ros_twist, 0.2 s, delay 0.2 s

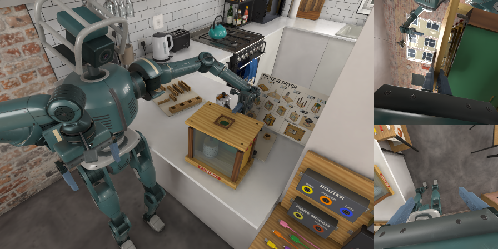R 357 -207 439, 0 0 -100, 0 -100 0, 110. L 374 445 263, 10 -99 -1, 0 1 -100, 11. Base. Camera 774 -313 899, -52 56 -65, 73 68 0

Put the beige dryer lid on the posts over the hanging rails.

right_twist: {linear: {x: 0.000, y: 0.000, z: 0.000}, angular: {x: 0.00, y: 0.00, z: 0.00}}
right_gripper: {position: 0.110}
left_twist: {linear: {x: 0.001, y: 0.000, z: -0.015}, angular: {x: 0.00, y: 0.00, z: 0.00}}
left_gripper: {position: 0.000}
cmd_vel: {linear: {x: 0.000, y: 0.000}, angular: {z: 0.00}}
